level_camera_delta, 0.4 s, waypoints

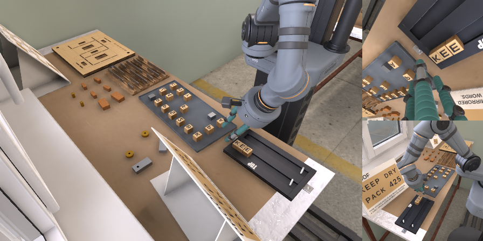R 142 605 586, -30 89 35, 58 46 -68, 42. Base. Camera 1474, -2 69 73, 100 3 0

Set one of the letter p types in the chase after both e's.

R438504557502505501500 B500500500
